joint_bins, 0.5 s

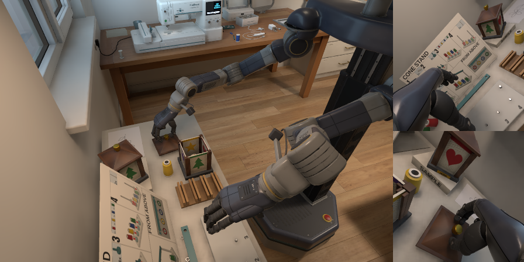R joints 39 56 -61 66 36 -63 18, 656 -271 52, 0 -1 -100, 100 -1 0, 35, tips 15 22 124, 24 72 125, 6 72 125, -10 40 66, -21 39 60. L joints -11 72 43 66 -17 -98 -48, 652 241 231, 0 0 -100, -92 40 0, 96, tips 15 12 123, 21 -106 124, 4 -106 125, -12 -107 122, -28 -104 102. Torso joints 521. Camera 834 446 728, -31 -68 -67, -90 43 -2

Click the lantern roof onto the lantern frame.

128 128 128 128 128 128 128 52 128 132 128 128 122 128 128 123 128 128 128 128 128 128 128 128 128 128 128 128 128 128 255 128 128 128 128 128 128 128 128 128 128 128 128 128 128 128 128
